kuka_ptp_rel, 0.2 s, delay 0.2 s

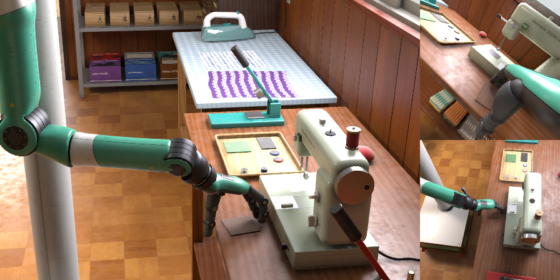R joints -74 -8 97 26 -53 -40, 114 478 15, -3 12 -99, -26 96 12, 119, tips 21 -12 152, 30 128 154, 6 129 154. Camera 1519 217 863, -91 13 -40, 14 99 1

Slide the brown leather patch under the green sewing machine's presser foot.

PTP_REL {A1 -0.03, A2 0.13, A3 -0.72, A4 0.18, A5 0.53, A6 -0.29}
